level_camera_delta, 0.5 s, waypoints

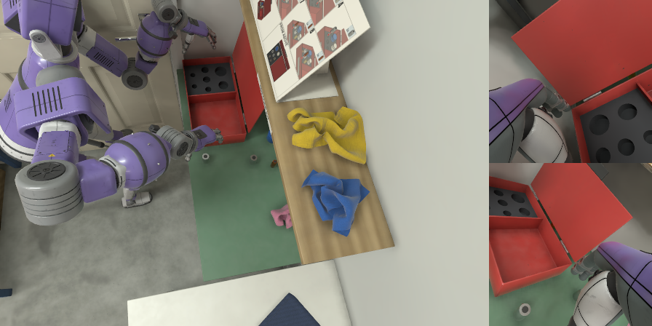R -46 895 393, 2 100 -4, 69 2 72, 96, tips 15 -12 123, 21 106 124, 4 106 125, -13 107 122. L -78 930 827, 0 100 0, -94 0 -33, 96, tips 15 12 123, 21 -106 124, 4 -106 125, -13 -107 122. Base. Camera 1113, 10 93 36, 99 -11 0

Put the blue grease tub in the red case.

R500496505505504501500t500500500r500500500 L500500500
